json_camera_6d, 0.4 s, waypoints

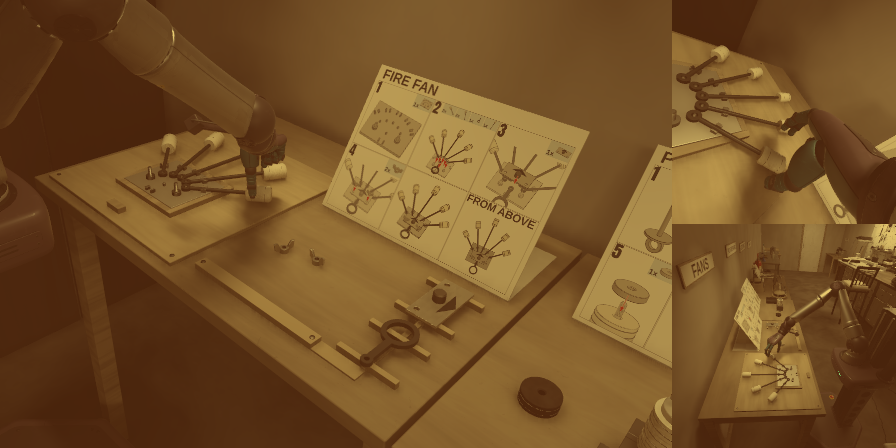R -155 -94 1169, -7 72 69, 6 -69 72, 77, tips 15 1 124, 23 94 126, 6 92 126, -10 41 60, -21 38 57. Base. Camera 612, 7 -85 -53
{"arm": {"position": [-0.155, -0.094, 1.169], "rotation": [-0.996, -0.092, -0.003, 0.061, -0.687, 0.724], "gripper": 0.077, "thumb": [0.015, 0.001, 0.124], "index": [0.023, 0.094, 0.126], "middle": [0.006, 0.092, 0.126], "ring": [-0.010, 0.041, 0.060], "little": [-0.021, 0.038, 0.057]}, "base": [0.000, 0.000, 0.000]}

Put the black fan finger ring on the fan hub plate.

{"arm": {"position": [-0.085, -0.069, 1.068], "rotation": [-0.874, -0.310, 0.373, 0.485, -0.556, 0.675], "gripper": 0.091, "thumb": [0.015, -0.006, 0.124], "index": [0.024, 0.100, 0.126], "middle": [0.006, 0.099, 0.125], "ring": [-0.010, 0.039, 0.064], "little": [-0.020, 0.039, 0.058]}, "base": [0.000, 0.000, 0.000]}
